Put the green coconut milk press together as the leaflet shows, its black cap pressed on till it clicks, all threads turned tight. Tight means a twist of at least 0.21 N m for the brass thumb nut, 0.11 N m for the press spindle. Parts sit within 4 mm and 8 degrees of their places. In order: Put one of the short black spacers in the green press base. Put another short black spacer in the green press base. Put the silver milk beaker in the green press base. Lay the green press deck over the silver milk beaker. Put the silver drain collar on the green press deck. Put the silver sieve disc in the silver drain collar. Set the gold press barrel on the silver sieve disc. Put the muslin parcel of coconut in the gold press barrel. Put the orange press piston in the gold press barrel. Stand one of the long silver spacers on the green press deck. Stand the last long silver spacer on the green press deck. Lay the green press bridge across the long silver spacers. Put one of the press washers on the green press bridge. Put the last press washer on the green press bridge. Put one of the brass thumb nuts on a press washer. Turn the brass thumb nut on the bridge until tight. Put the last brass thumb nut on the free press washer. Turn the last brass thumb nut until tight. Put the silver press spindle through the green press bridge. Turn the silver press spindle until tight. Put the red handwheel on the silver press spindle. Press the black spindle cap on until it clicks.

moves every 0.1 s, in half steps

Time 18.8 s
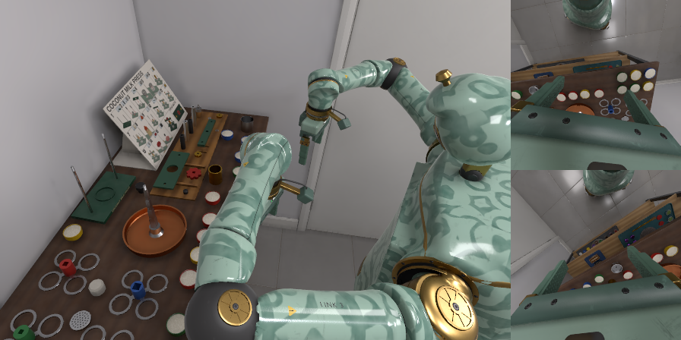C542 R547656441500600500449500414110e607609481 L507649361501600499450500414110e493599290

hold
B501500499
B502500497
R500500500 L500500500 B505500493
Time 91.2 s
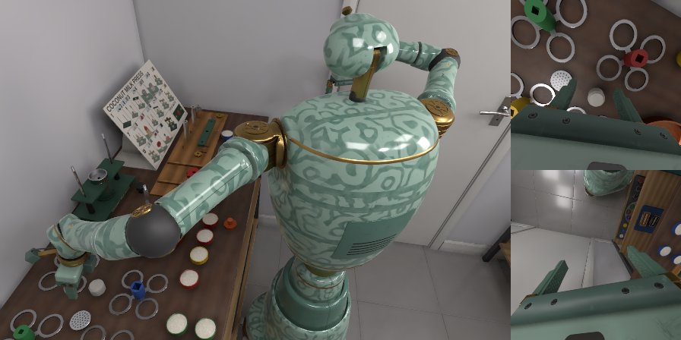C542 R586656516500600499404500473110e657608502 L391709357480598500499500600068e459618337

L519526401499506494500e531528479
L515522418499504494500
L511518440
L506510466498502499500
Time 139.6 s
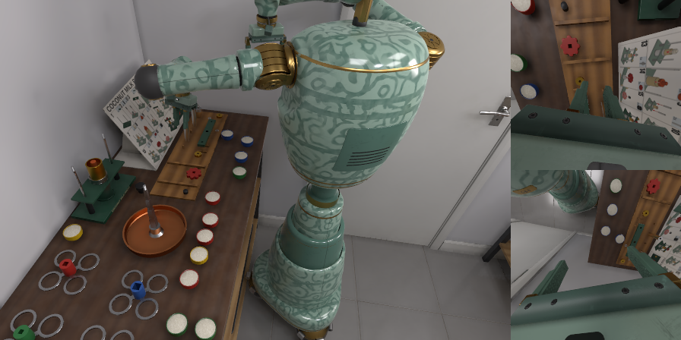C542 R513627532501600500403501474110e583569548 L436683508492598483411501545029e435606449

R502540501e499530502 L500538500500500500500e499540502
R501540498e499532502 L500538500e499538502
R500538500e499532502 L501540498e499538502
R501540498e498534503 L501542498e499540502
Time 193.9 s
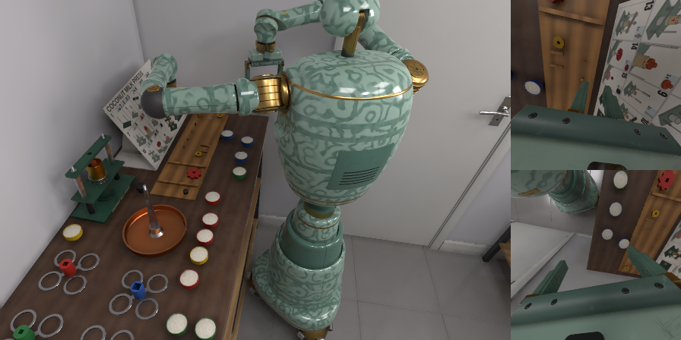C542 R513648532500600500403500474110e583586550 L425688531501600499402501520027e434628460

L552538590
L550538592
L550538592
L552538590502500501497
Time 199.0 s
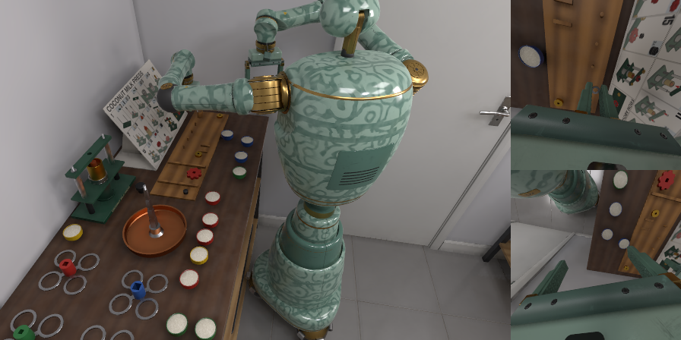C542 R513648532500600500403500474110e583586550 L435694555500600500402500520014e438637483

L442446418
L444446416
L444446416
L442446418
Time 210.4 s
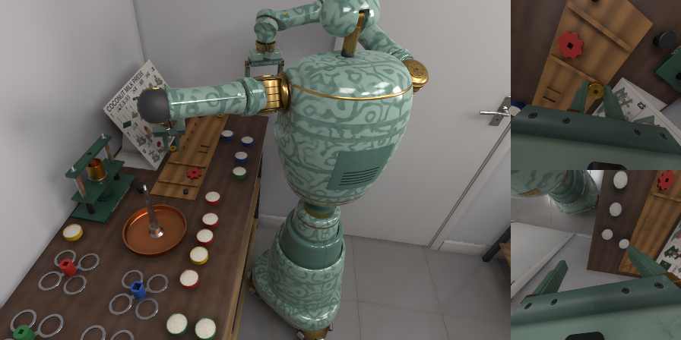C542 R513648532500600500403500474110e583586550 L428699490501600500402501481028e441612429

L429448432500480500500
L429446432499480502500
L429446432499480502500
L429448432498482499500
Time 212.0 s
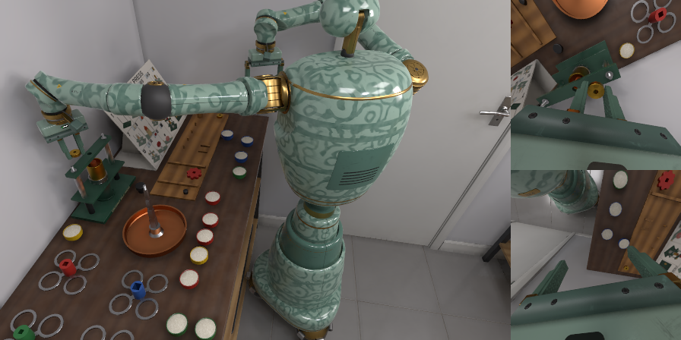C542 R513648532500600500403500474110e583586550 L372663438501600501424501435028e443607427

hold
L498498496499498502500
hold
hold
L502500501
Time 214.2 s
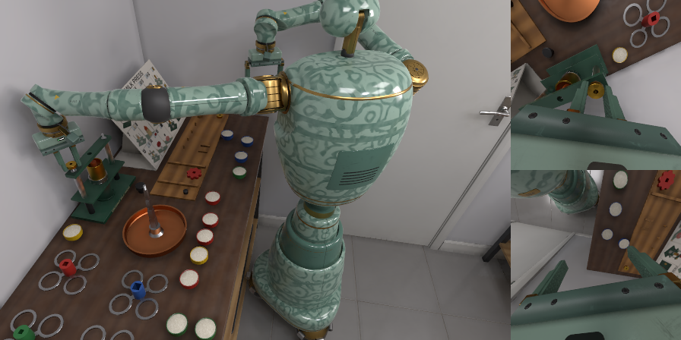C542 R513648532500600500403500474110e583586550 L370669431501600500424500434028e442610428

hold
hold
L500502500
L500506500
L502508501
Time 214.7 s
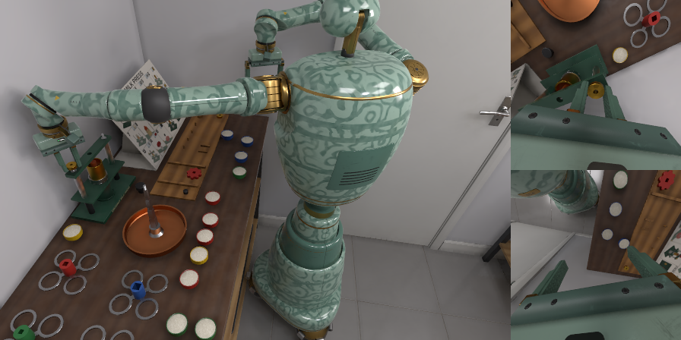C542 R513648532500600500403500474110e583586550 L370669431501600500424500435028e442610428

L502508501500506500500
L502504501500546500500
L502504501500588500500
L502504501500608500500
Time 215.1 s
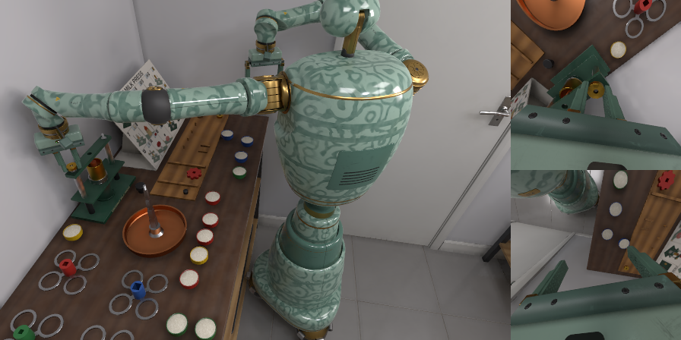C542 R513648532500600500403500474110e583586550 L370670431501600499408500461027e442611428

L502504501500614500500
L500504500501614498500
L500504500501614498500
L500504500502614501500
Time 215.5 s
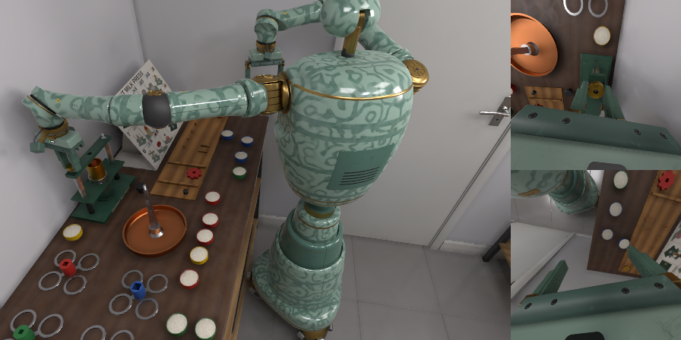C542 R513648532500600500403500474110e583586550 L370670431501600499409501541028e442614427

L500504500500608500500
L499504502500568500500
hold
hold
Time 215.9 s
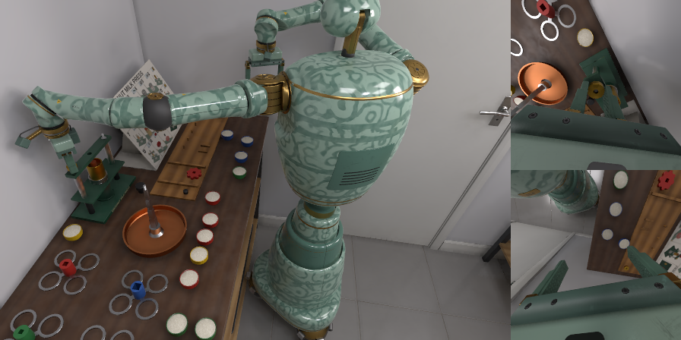C542 R513648532500600500403500474110e583586550 L370670431501600499440501580027e442615427

L499504502501502498500
hold
hold
L499504502502500501510
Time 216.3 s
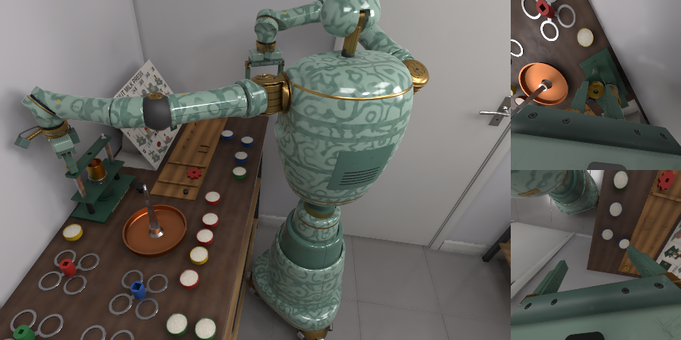C542 R513648532500600500403500474110e583586550 L370670431501600499441501581027e442615427

hold
L500502500500500500500
hold
L503498500500492500500
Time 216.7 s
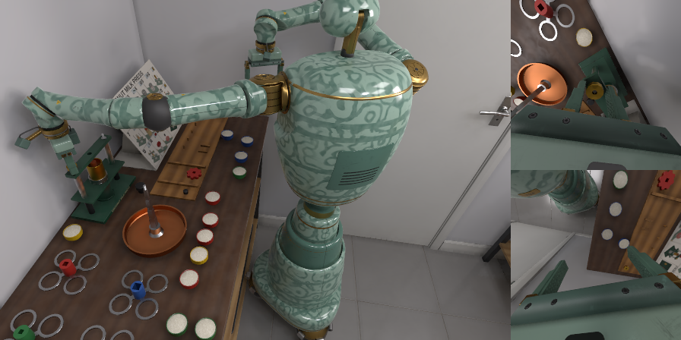C542 R513648532500600500403500474110e583586550 L370670431501600500441501581037e442615427

L501498498500456500500
L501500498500418500500
L500498500500398500500
L502498501500394500500
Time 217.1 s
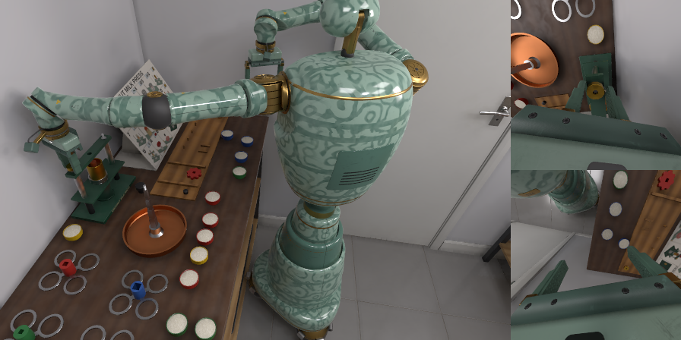C542 R513648532500600500403500474110e583586550 L370670431501600500409501542038e442614427

L502498501500394500500e500496500
L501498498500394500500
L501498498500394500500
L501498498500394500500
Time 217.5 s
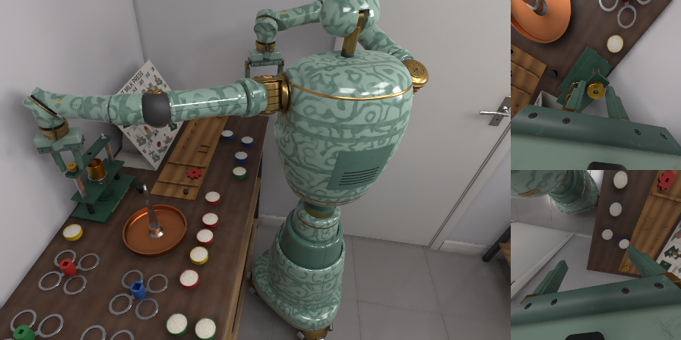C542 R513648532500600500403500474110e583586550 L370670431500600500406500466038e442612427

L502498501500394500500
L502500501500394500500
L500500500500392500500
L501498498501392498500
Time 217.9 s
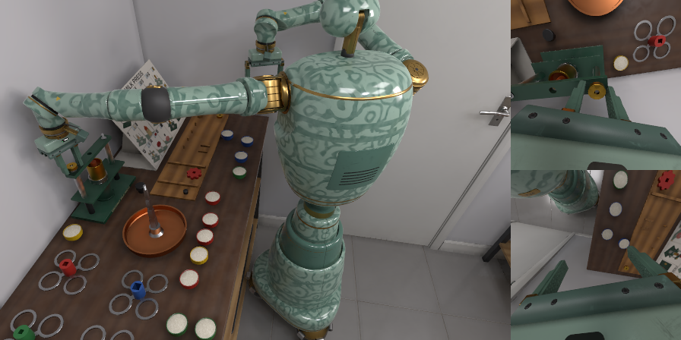C542 R513648532500600500403500474110e583586550 L370670431500600499449500414038e442609428

L503498500500394500500
L503498500500394500500
L500498500500394500500e500498503
L500498500500394500500e500504500
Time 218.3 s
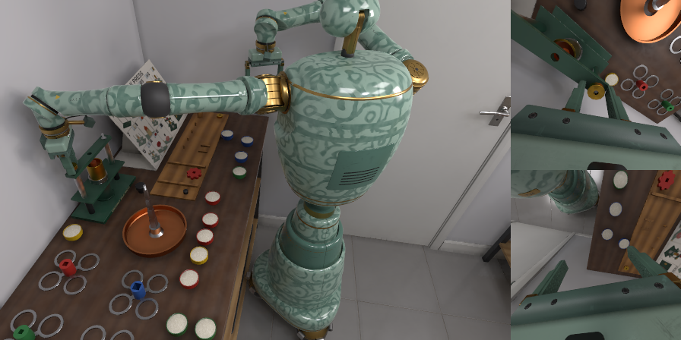C542 R513648532500600500403500474110e583586550 L370670431501600499534499406038e442608429

L500498500500394500500
L501498498500394500500e504500498
L501498498500394500500
L501498498500400500500e504500498
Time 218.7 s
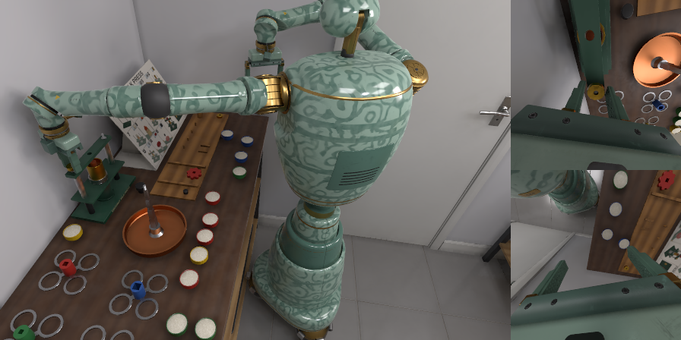C542 R513648532500600500403500474110e583586550 L370670431501600500586499449038e442608429

L501498498500436500500
hold
hold
hold
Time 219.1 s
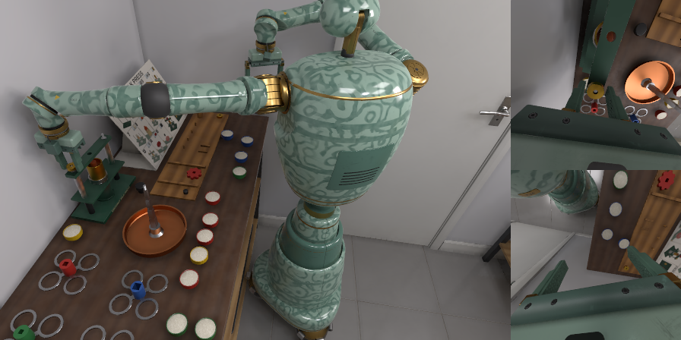C542 R513648532500600500403500474110e583586550 L370670431501600500599499485037e442608429

L500500500500544500479
L500500500500588500500
L502498501502606501500
L502498501502606501500
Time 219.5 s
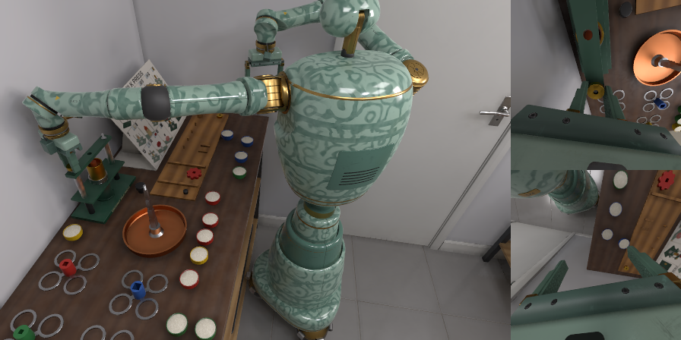C542 R513648532500600500403500474110e583586550 L370670431501600500579499438029e442609428

L502498501502606501500
L502498501502606501500
L502498501502608501500
L502498501502606501500
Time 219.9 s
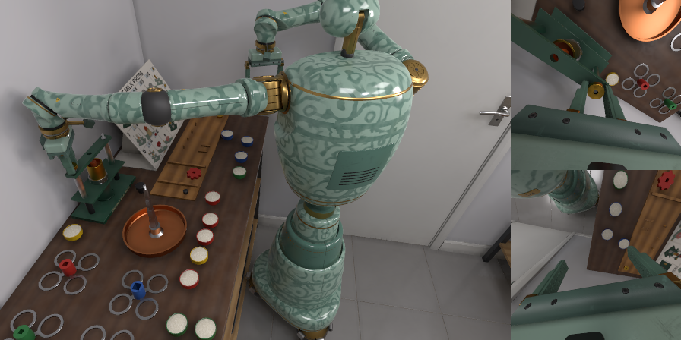C542 R513648532500600500403500474110e583586550 L370670431500600500512500401029e442612427

L502498501500606500500
L502498501500608500500
L500498503502608501500
L500498503502606501500
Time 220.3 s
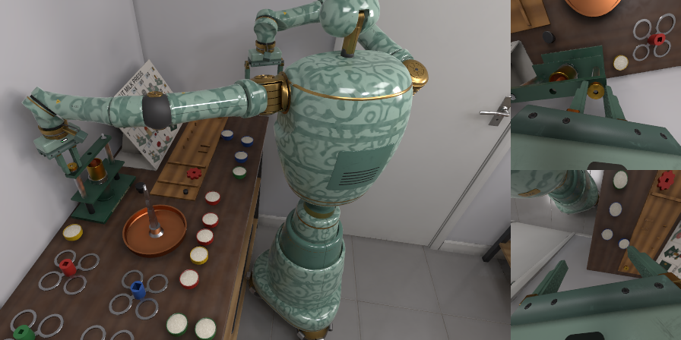C542 R513648532500600500403500474110e583586550 L370670431501600500438501421029e442614426

L500498503500606500500
L500498503500606500500
L503498502502608501500e500518497
L503498502503608500500
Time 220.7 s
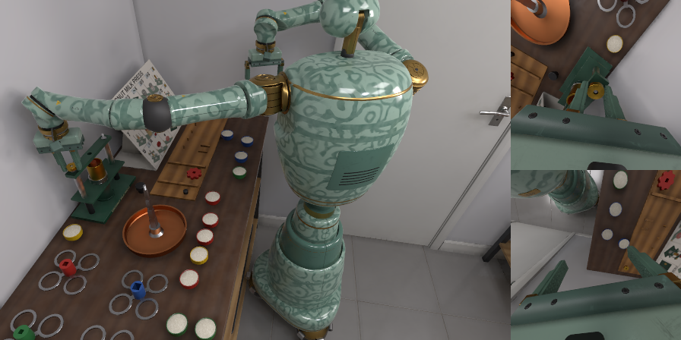C542 R513648532500600500403500474110e583586550 L370670431501600500401501488029e442617427

L503498502501606498500
L503498502500606500500
L503498502502606501500
L503498502502600501500
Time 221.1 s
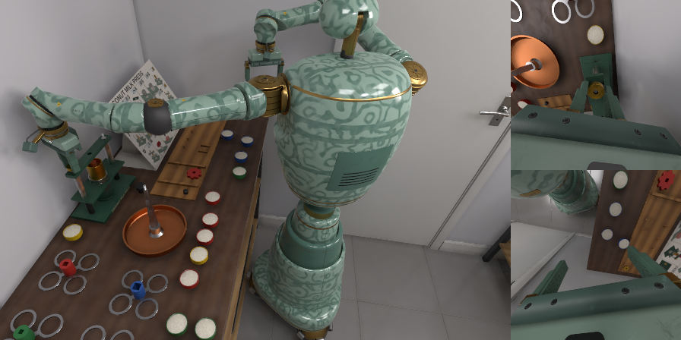C542 R513648532500600500403500474110e583586550 L370670431501600500421501561029e442619427

L503498502500564500500
L503498502500524500500
hold
hold
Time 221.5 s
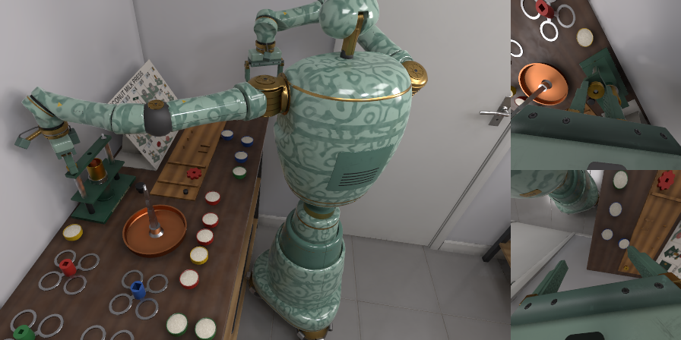C542 R513648532500600500403500474110e583586550 L370670431501600500442501581028e442620427

L502498501500500500510
L502498501500500500509
hold
hold
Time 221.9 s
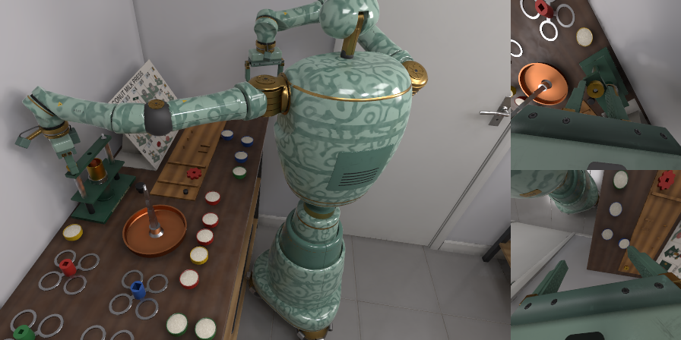C542 R513648532500600500403500474110e583587550 L370670431501600500442501581037e442620427

L501498498500476500500
L501498498500434500500
L501498498500404500500
L500500500500394500500
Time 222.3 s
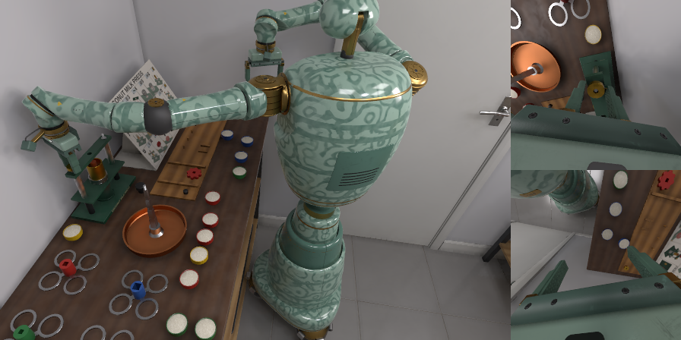C542 R513648532500600500403500474110e583587550 L370670431501600500414501551037e442618427

L500500500500394500500
L502500501500394500500
L503498500500394500500
L501498498500394500500
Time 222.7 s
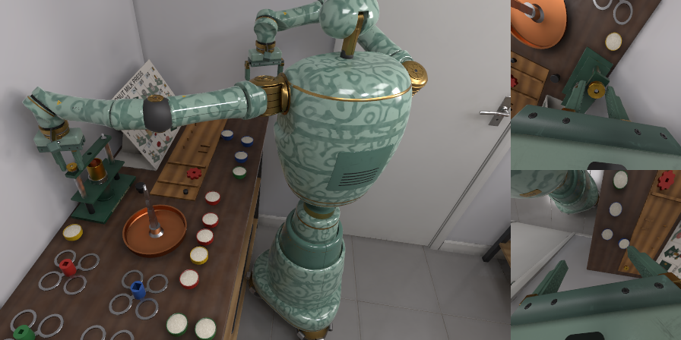C542 R513648532500600500403500474110e583587550 L370670431501600500401501486037e442616427

L500498500500394500500
L500500500500392500500
L500500500502392501500
L501498498502394501500
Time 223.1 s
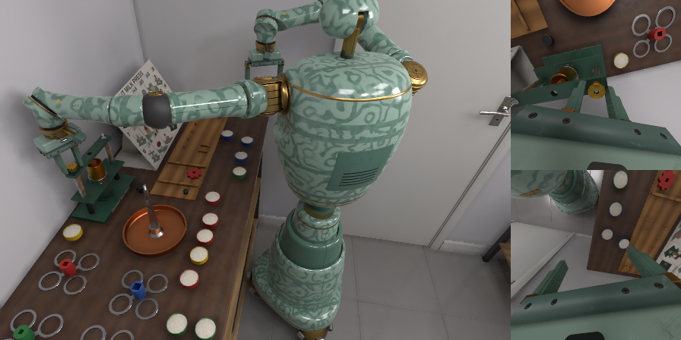C542 R513648532500600500403500474110e583587550 L370670431500600500441500419037e442613427

L501498498500394500500
L500498500500394500500
L502500501500394500500
L501498498501394498500e502494504
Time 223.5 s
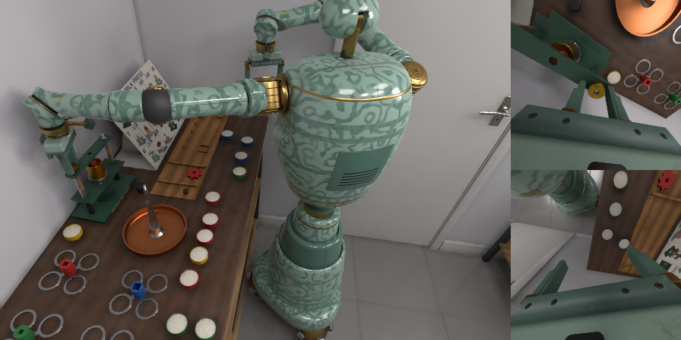C542 R513648532500600500403500474110e583586550 L370670431499600500515500401037e443610427

L501498498500394500500
L500500500500394500500
L501500498500394500500
L502498501500394500500e502498501
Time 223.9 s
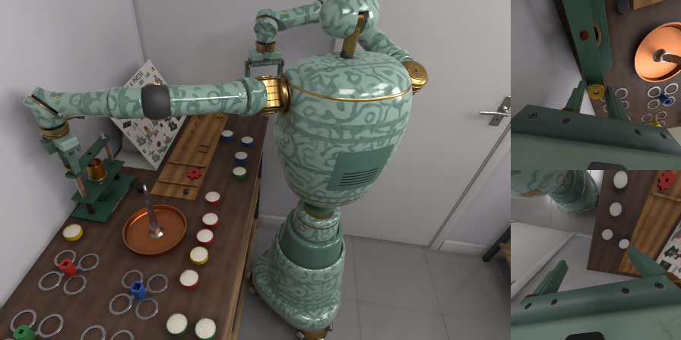C542 R513648532500600500403500474110e583586550 L370670431500600499586499449037e442608429

L501498498500418500500
L500500500502460501500
hold
L503498500500498500500
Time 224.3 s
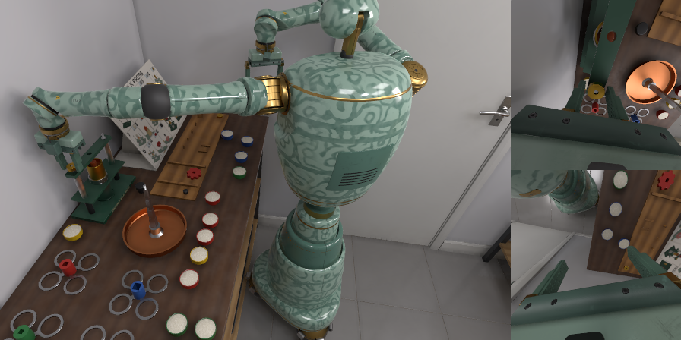C542 R513648532500600500403500474110e583586550 L370670431500600499599500484037e442608429

hold
hold
L500498500500546500480
L500498500500588500500
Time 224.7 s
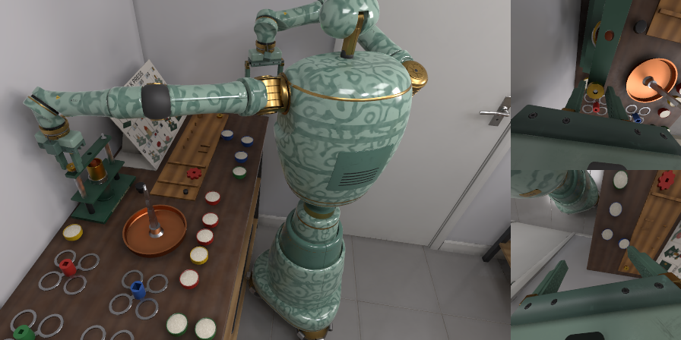C542 R513648532500600500403500474110e583586550 L370670431500600499596500472037e442609428

L500500500500604500500
L500500500502606501500
L500500500502608501500
L500500500500608500500
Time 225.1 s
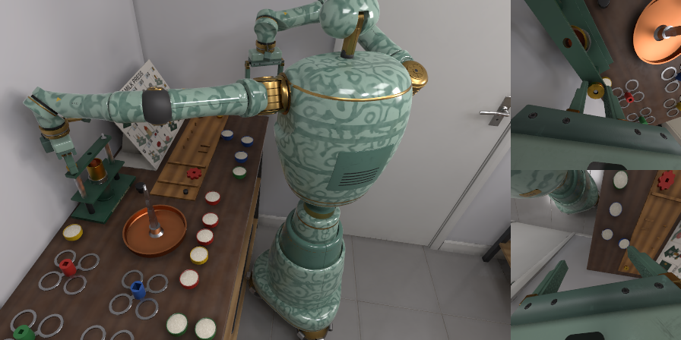C542 R513648532500600500403500474110e583586550 L370670431500600500558500418029e442611427

L500500500500606500500
L500500500502606501500
L500500500502606501500
L500500500502606501500
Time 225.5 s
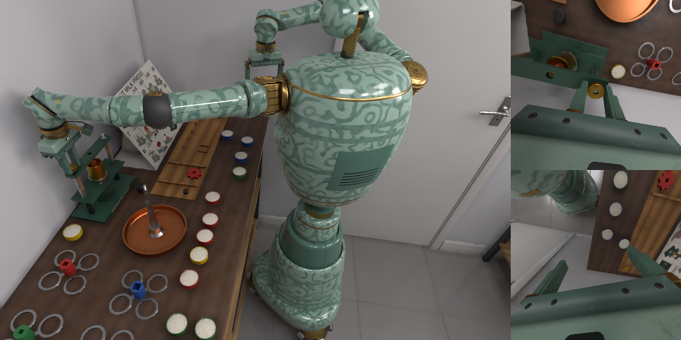C542 R513648532500600500403500474110e583586550 L370670431500600500473500404029e442614426

L502500501500606500500
L500500503500606500500
L500500503502608501500
L502500501502608501500
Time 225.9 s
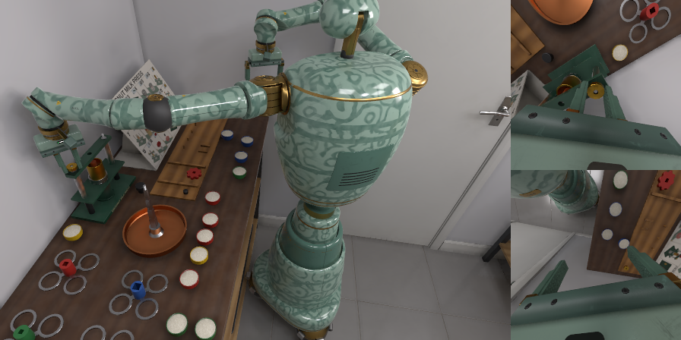C542 R513648532500600500403500474110e583586550 L370670431501600501418501442029e442616427

L502500501500606500500
L502500501500606500500
L502498501500606500500e496518505
L502498501500608500500
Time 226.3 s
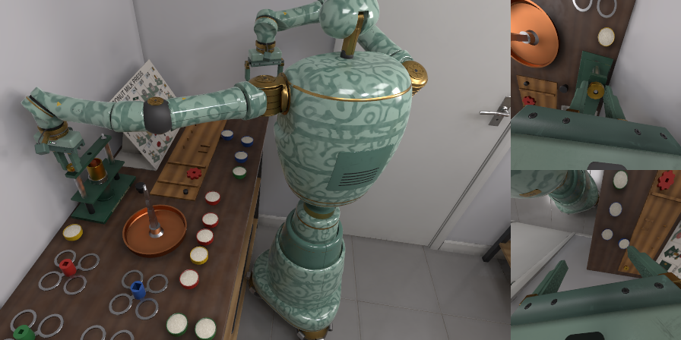C542 R513648532500600500403500474110e583587550 L370670431501600500404501527029e442619427

L502498501503608500500
L503498502503600500500
L503498502500562500500
L503498502500524500500
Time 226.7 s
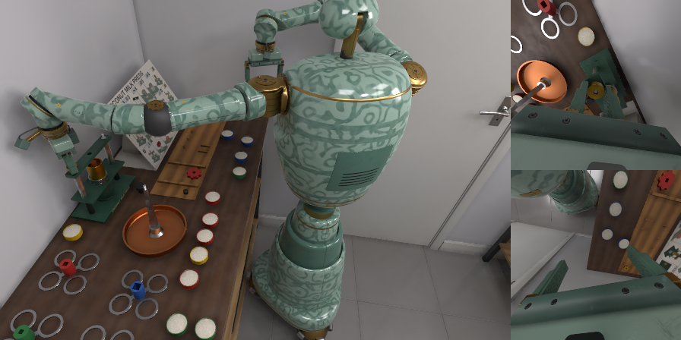C542 R513648532500600500403500474110e583587550 L370670431502600500440501580029e441620428

hold
hold
L502498501500498500510
L502498501500498500508
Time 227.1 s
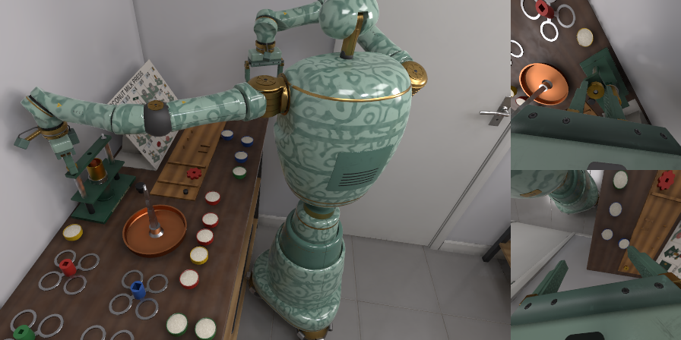C542 R513648532500600500403500474110e583587550 L370670431502600500442501581040e441620428

hold
L503500500
L501500498500492500500
L501500498500456500500
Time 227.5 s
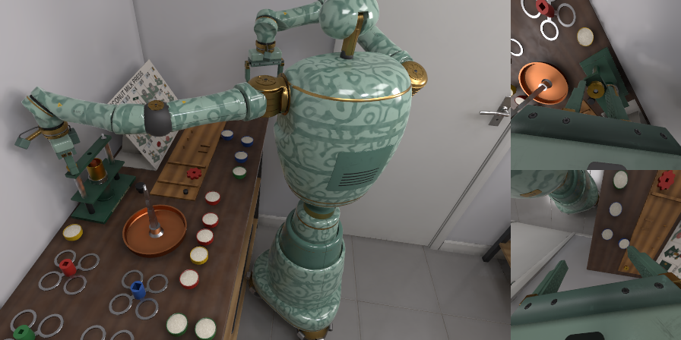C542 R513648532500600500403500474110e583587550 L370670431502600500440501580037e441620428

L502498501500418500500
L502498501500398500500
L500498500500394500500
L500500500500394500500
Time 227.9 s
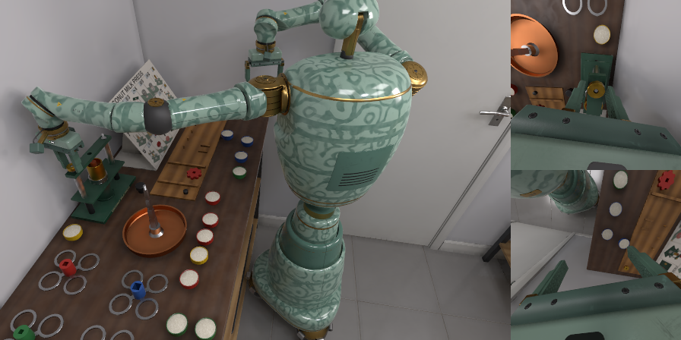C542 R513648532500600500403500474110e583587550 L370670431501600500403501524037e442618427

L501500498500394500500
L501498498500394500500
L501498498500394500500
L500498500500394500500
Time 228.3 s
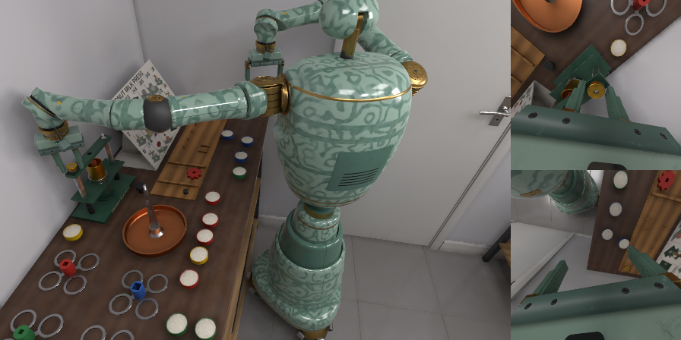C542 R513648532500600500403500474110e583587550 L370670431501600501414501449037e442616427

L500500500500394500500e502496497
L500500500500394500500
L500498500500392500500
L501498498500392500500
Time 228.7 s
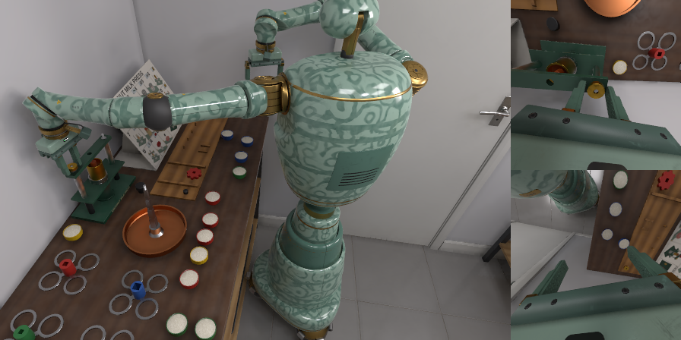C542 R513648532500600500403500474110e583586550 L370670431500600500466500406037e442614426

L501498498500394500500
L501500498500394500500
L500500500500394500500
L500498500500394500500
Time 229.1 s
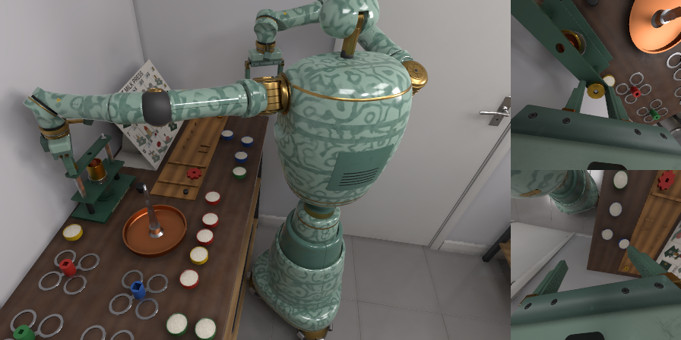C542 R513648532500600500403500474110e583586550 L370670431500600499552499414037e442611427

L502498501500394500500
L503498500500394500500
L501498498500402500500
L501498498499438502500
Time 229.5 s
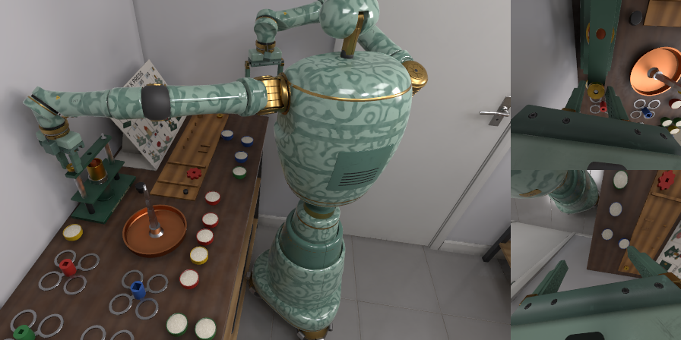C542 R513648532500600500403500474110e583586550 L370670431500600499594499466037e442609429

L500500500499476502500
hold
hold
L501498498502544501480
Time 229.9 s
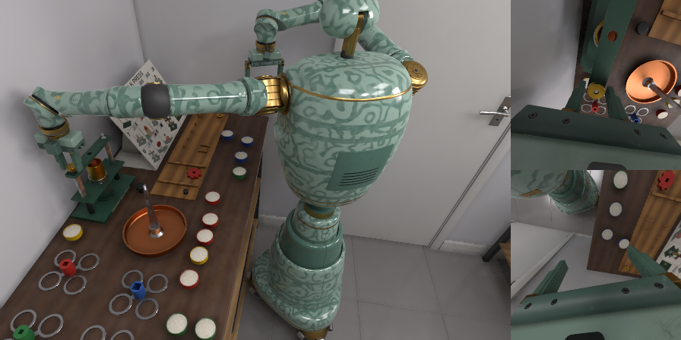C542 R513648532500600500403500474110e583586550 L370670431500600498599500484037e442608429

L501498498502588501500
L501500498500606500500
L500500500500606500500
L500500500500606500500
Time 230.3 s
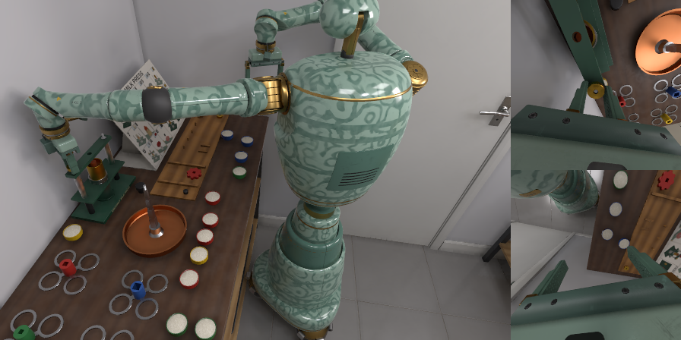C542 R513648532500600500403500474110e583586550 L370670431499600499572500431029e443610427

L500498500500608500500
L500498500500608500500
L500498500500606500500
L500498500500606500500
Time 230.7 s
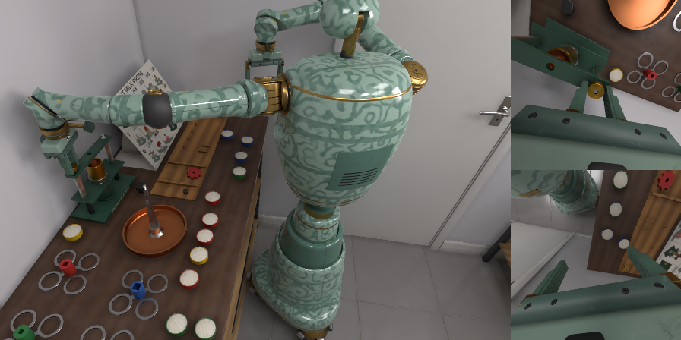C542 R513648532500600500403500474110e583586550 L370670431499600500492500400029e443613426

L500498500502606501500
L500498500502606501500
L502498501500606500500
L502498501500606500500
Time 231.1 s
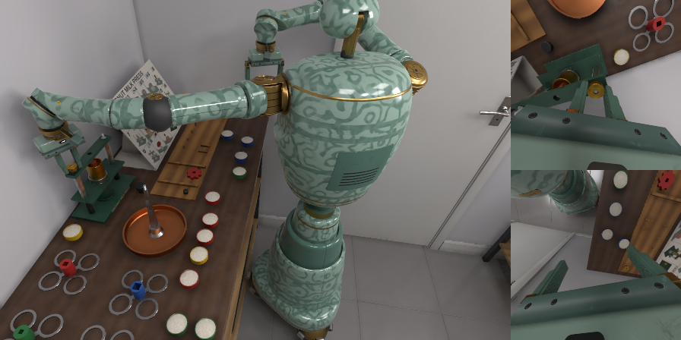C542 R513648532500600500403500474110e583586550 L370670431500600501424501435029e442615426

L502498501502606501500
L500498500502608501500e499518504
L500498500500608500500
L500498500500606500500
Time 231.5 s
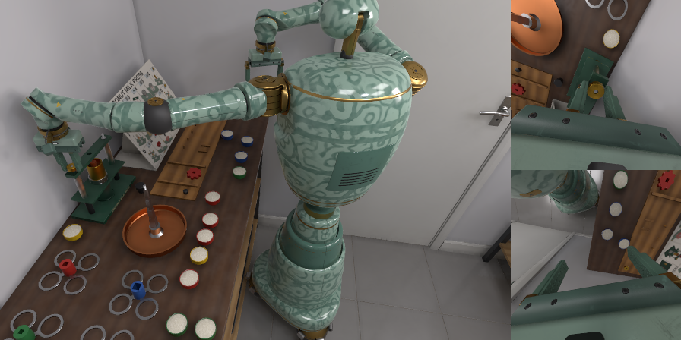C542 R513648532500600500403500474110e583587550 L370670431502600501400501508029e442619428

L500498500500606500500
L500498500502606501500
L501498498502600501500
L501498498500564500500
